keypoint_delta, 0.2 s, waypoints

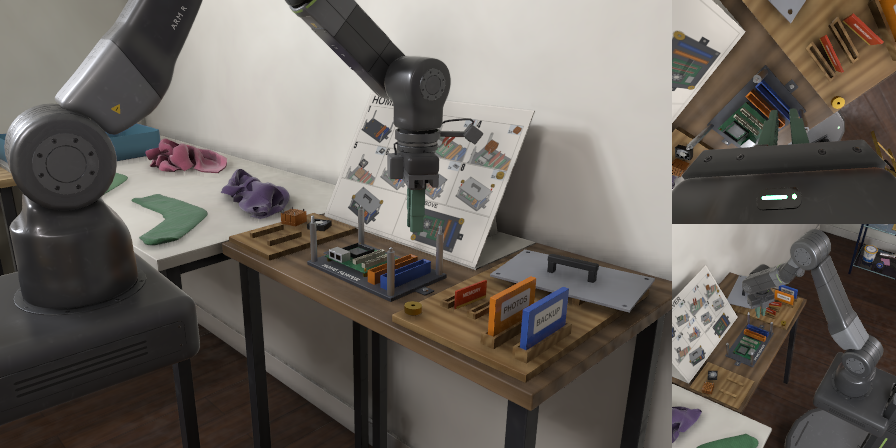R 121 328 960, -1 100 1, 7 1 -100, 16. Base. Camera 446, -1 32 95, 100 2 0

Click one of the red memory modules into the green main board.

R535513460490500498511500503 B500500500
